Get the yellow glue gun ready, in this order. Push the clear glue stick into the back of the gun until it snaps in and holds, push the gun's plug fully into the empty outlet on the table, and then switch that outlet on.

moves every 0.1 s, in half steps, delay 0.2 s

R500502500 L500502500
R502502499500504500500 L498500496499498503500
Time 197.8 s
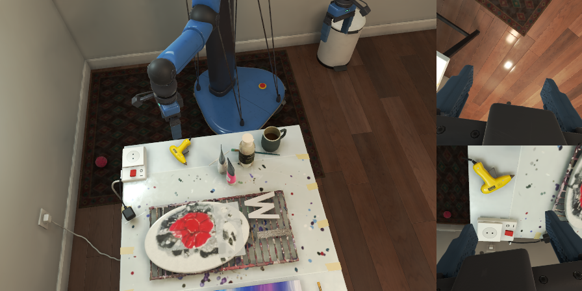C559 R451727404496599489543492410094e481686485 L602728504497599487586509550094e572691582

R506500499498512501494 L496496491501494506495
R517496499494526502500 L495492483501490513500
R527494497493542503493 L492486471500484520494
R535492496491558504500 L489480464500478526500
R541488495486570504493 L485474456502476530492
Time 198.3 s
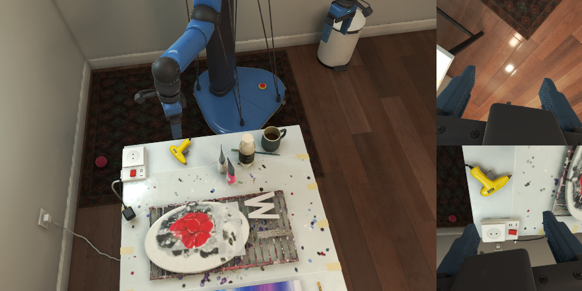C559 R455726404492599487524489404081e483687486 L600725500489598487581517557083e575689578

R545486498481576502500 L485462450503472536500
R546484500477578501493 L482450444506466543493
R545482502475576498500 L483442442509464546500
R545480502472576495493 L486436443513464549492
R544478505469574494500 L492434447515464550500
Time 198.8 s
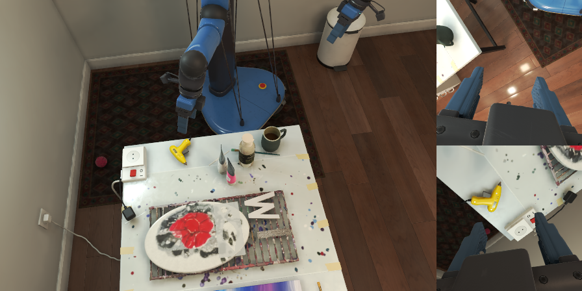C559 R468720404477595478451469419061e490689492 L595711484454587484546539580061e584681564

R544476505466574491493 L495434448517466549492
R543476508464574487500 L498434451519468549500
R542474510461572486493 L502432454520468550493
R540472511460570483500 L507430460522470551500
R540472513458568479494 L511430465524474551494
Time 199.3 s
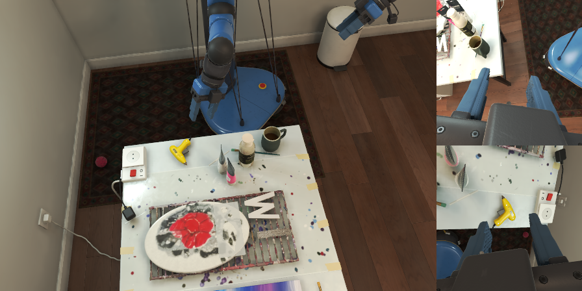C559 R479714405467589467412458476046e495692499 L594694472426564479503535594045e596668552

R539470514456566478500 L515432469522478545500
R538470516455566476495 L517436475519482540497
R533472516458558474500 L515444480517488534500
R525476513464546477500 L513454484515490529500
R519482509472534481500 L510464489511492521500
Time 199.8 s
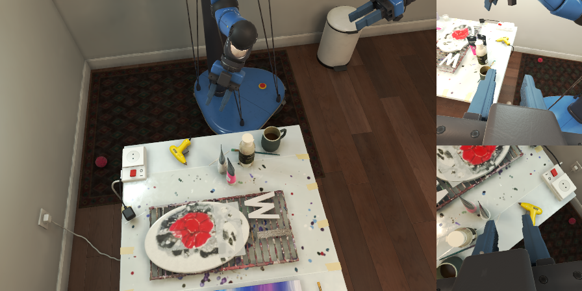C559 R490705409461580454413483546035e498693507 L598676464410535474475510596036e605655545

R511490506484522487500 L506474493506496515500
R506496504492512492500 L503486497503498507500
R501500502497504497500 L501498497502498504497
hold
hold
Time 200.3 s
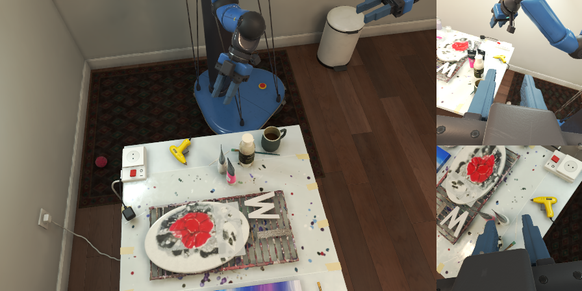C559 R493702411460577450422500563035e498694509 L600669462408525471470500596036e608651543

R500502500
hold
hold
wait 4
R500504500 L500504500
hold
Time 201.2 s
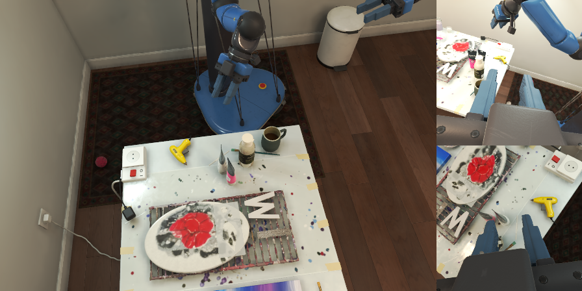C559 R493702411460577450422500563035e498694509 L600669462407525471470500596033e608651543

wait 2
R498504501 L500504500
R498510501e501508497 L500510500e500506500
R500520500e501518497 L500518500e500518500
R500528500e500528496 L500528500e500528500
R500534500e500534496 L500536500e500534500
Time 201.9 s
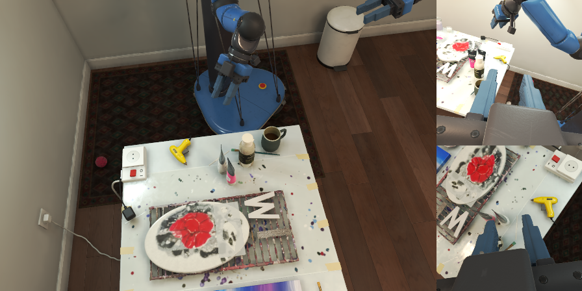C559 R493704411460577450422500563035e498696509 L600671462408525471470500596033e608652543

R500542500e501538497 L500544500e500536500
R500550500e500540500 L500550500e501536497
R500550500e501540502 L500550500e501536497
R501544502e500538500 L500544500e500538500
R501540502e501538497 L500540500e500538500
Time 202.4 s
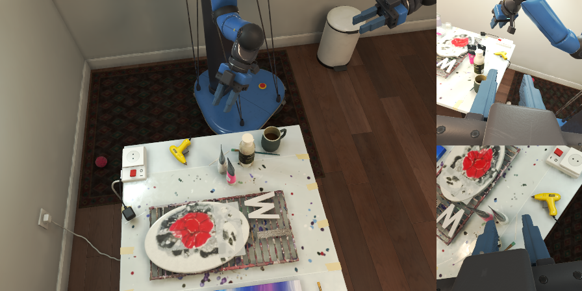C559 R493715410460577450422500563035e498706510 L600682462407525472471500596033e608662543

R498540501e501538497 L500540500e500538500
R498540501e500538496 L500538500e500538500
R500540500e501538497 L500540500e500538500
R500540500e501538497 L500540500e500536500
R500538500e501538497 L500538500e502536499
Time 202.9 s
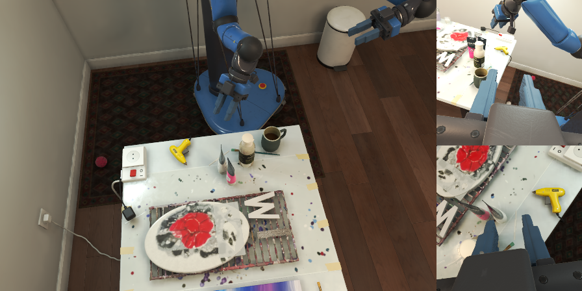C559 R493726411460577450422500563035e498717510 L600693462407525471470500596033e608673543

R500538500e501538497 L500538500e500536500
R500538500e501538497 L500538500e500536500
R500538500e501538497 L500538500e500536500
R501538502e501538497 L500538500e500536500
R501538502e501538497 L500540500e500536500
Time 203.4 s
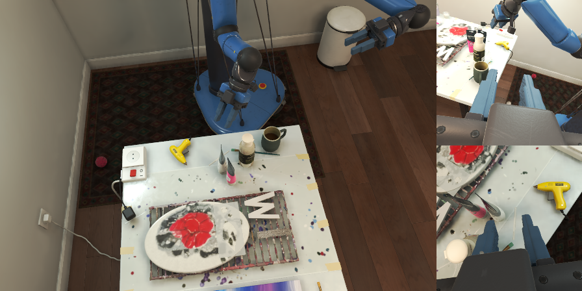C559 R493736411460577450422500563035e498727510 L600704462407525471470500596033e608684543

R498540501e501538497 L500540500e500536500
R498542501e501538497 L500540500e502536499
R500542500e501538497 L500540500e500538500
R500538500e502538495 L500538500e500538500
R500538500e500538496 L500540500e500538500
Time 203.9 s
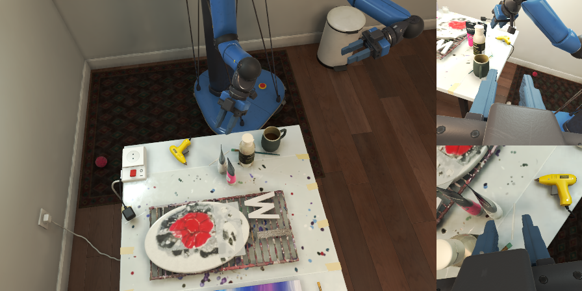C559 R493748411460577450422500563035e498738510 L600715462407525471470500596033e608694543

R500540500e501538497 L500540500e500536500
R500540500e501538497 L500540500e500536500
R500538500e501538497 L500538500e500536500
R500540500e501538497 L500540500e500536500
R500540500e501538497 L500540500e500536500
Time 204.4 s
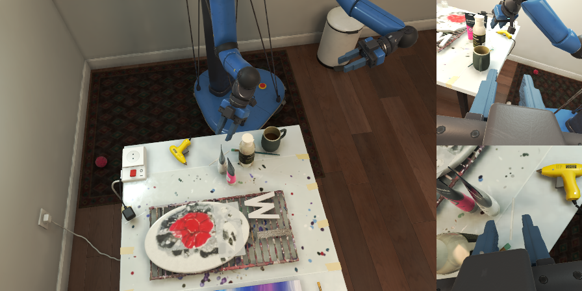C559 R493758411460577450422500563035e498748510 L600726462407525471470500596033e608705543

R500538500e501538497 L500538500e500536500
R498538501e501538497 L500538500e500536500
R498536501e500538496 L500536500e500538500
R501532502e501538493 L500532500e500540500
R500522500e503532492 L500524500e500534500
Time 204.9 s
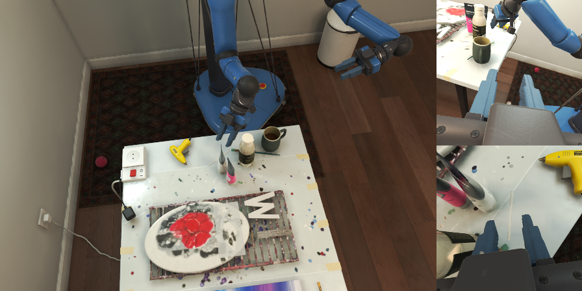C559 R493768411460577450422500563035e498759510 L600735462407525471470500596033e608715543

R500514500e501518493 L500514500e500518500
hold
hold
hold
hold
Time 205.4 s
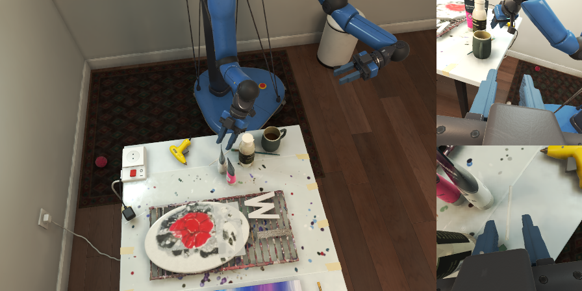C559 R493771411460577450422500563035e498763509 L600739462407525471470500596033e608720543

R499514498
R501526497
R500538496
R498546496501498502500
R499542498
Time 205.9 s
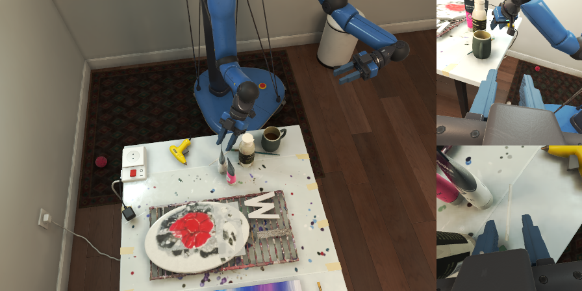C559 R493776410460577450422500563035e498763510 L600739462407525471470500596033e607720543

R500528500500500500465
R500514500
hold
hold
hold
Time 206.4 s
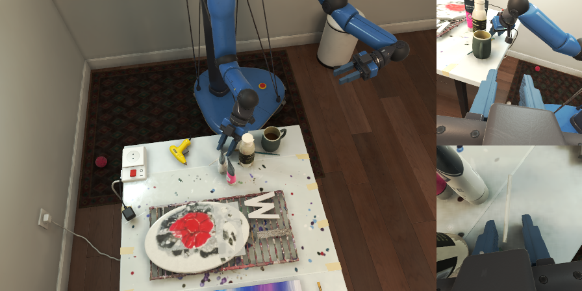C559 R493782410459576450422500563035e497764512 L600739462407525471470500596033e607720543

hold
hold
hold
hold
hold
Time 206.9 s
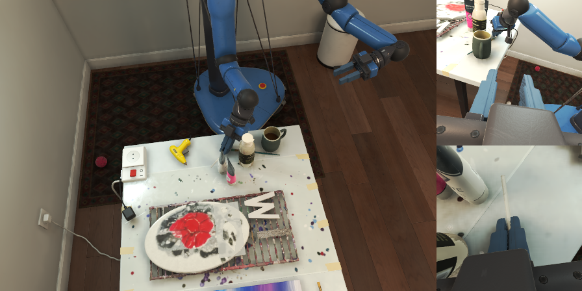C559 R493782410459577450422500563005e497764512 L600739462407525471470500596033e607720543

hold
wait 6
R500492504
R498478512
R498456520
R500436530496498502500
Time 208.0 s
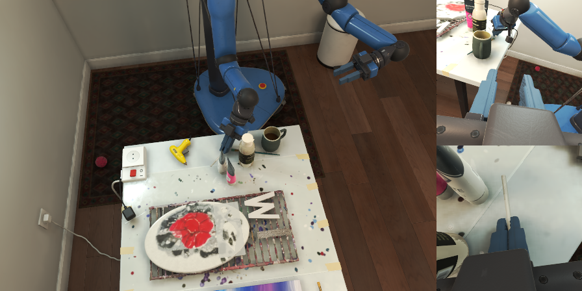C559 R493780411460577450422500563005e497764513 L600739462407525471470500596033e607720543

R513426545486488508500
R527422558479480516500
R539418564472474521500
R550422561473466518500
R571450537500452511500
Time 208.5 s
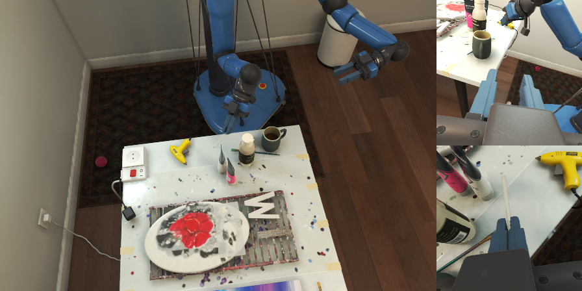C559 R498759424460564434414500551005e493764525 L600739462407525471470500596033e607720543

R590480511528440505500
R600494500538432503500
R603498501536426502500
R602498508530422498500
R599498518524422496500
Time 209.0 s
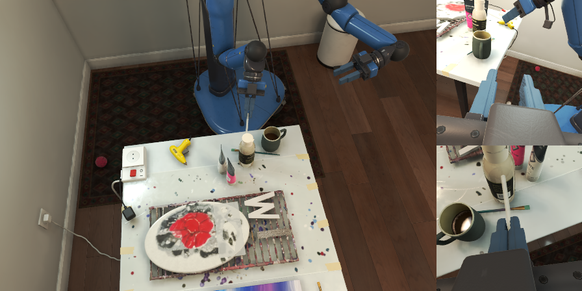C559 R522751429496575434400491496005e497764518 L600739462407525471470500596033e607720543

R595500524517420495500
R593502527512418493500
R587502530504418489500
R580504535498418486500
R572504541494420481500
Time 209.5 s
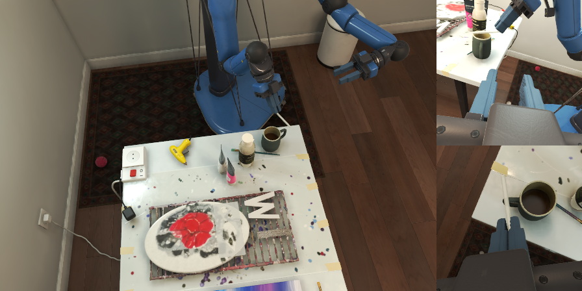C559 R550751436545581464437500422005e501763507 L600739462407525471470500596033e607720543

R564504542489422479500
R554498544483424477500
R547490543483426475500
R535484540483436475500 L492506497
R525480533483450475500 L480508494
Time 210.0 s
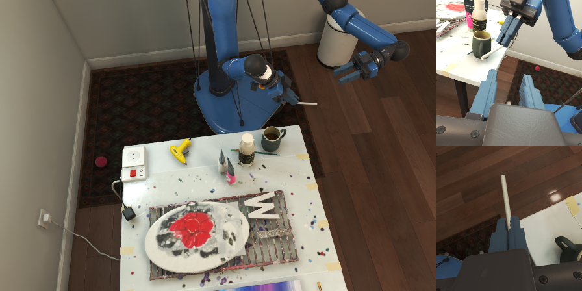C559 R565749448575566498503493400005e500763507 L600739462408525471470500595033e607720543

R516484521486466482500 L467512490
R508492514491480489500 L460514487
R503498507 L465512489
R501500502501498497500 L475508493
L489506496499500498500
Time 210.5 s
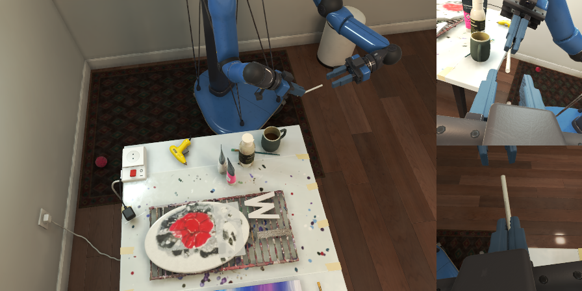C559 R568746452581557510524483405005e500763506 L591742459407525472471500596033e603724543

hold
hold
hold
L492504497
L482506495501502502500
L472512490
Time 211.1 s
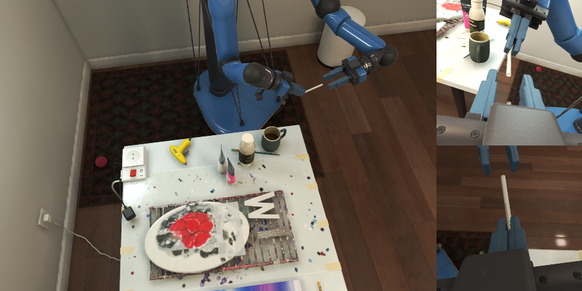C559 R569746452582557511525483405005e500763506 L590742459408526471470500596033e601725543

L467514488
L472512490498500501500
L480508494499500503467
L490506498
hold
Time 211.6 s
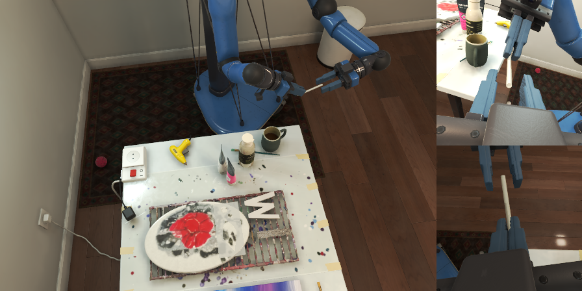C559 R568746452582557511525483405005e500763506 L583744456407524472472500596033e598726542

hold
hold
hold
hold
hold
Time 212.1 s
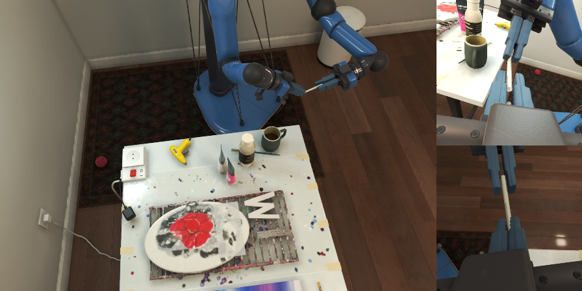C559 R569746452582557511525483405005e500763506 L582745456407524472471500596006e598726542

hold
hold
hold
hold
R500502500498500501529
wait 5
